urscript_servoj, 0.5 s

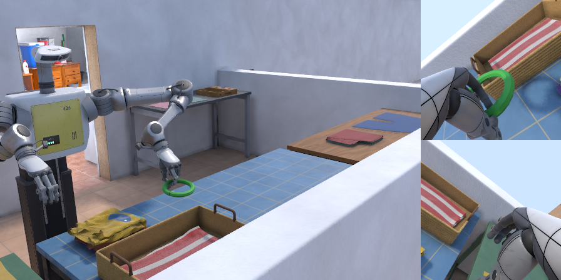R joints 118 81 -143 144 18 -54 117, 542 -257 262, 17 0 -98, 98 0 17, 69, tips 12 9 134, 25 93 135, 7 94 135, -12 94 131. L joints 72 76 -98 136 26 -63 99, 555 247 156, 3 0 -100, -100 0 -3, 5, tips 17 -36 121, 18 -67 124, 7 -49 68, -11 -46 60. Torso joints 748. Base. Camera 1817 -759 810, -68 68 -28, 71 71 -3
servoj([2.0654, 1.4087, -2.4877, 2.5154, 0.3122, -0.9378, 2.0427]) # right
rq_move(86) # right
set_thumb([0.012, 0.009, 0.134]) # right
set_index([0.025, 0.093, 0.135]) # right
set_middle([0.007, 0.094, 0.135]) # right
set_ring([-0.012, 0.094, 0.131]) # right
servoj([1.2650, 1.3304, -1.7186, 2.3814, 0.4598, -1.1012, 1.7311]) # left
rq_move(242) # left
set_thumb([0.017, -0.036, 0.121]) # left
set_index([0.018, -0.067, 0.124]) # left
set_middle([0.007, -0.049, 0.068]) # left
set_ring([-0.011, -0.046, 0.060]) # left
set_torso([0.748])
set_base([0.000, 0.000, 0.0000])

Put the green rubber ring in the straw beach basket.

servoj([2.0647, 1.4088, -2.4877, 2.5147, 0.3116, -0.9370, 2.0428]) # right
set_thumb([0.011, 0.009, 0.134]) # right
set_ring([-0.012, 0.093, 0.131]) # right
servoj([1.3389, 1.2493, -1.6734, 2.3175, 0.5635, -1.1365, 1.7060]) # left
rq_move(255) # left
set_thumb([0.019, -0.045, 0.120]) # left
set_index([0.021, -0.054, 0.117]) # left
set_middle([0.007, -0.048, 0.068]) # left
set_base([0.000, 0.000, 0.0001])
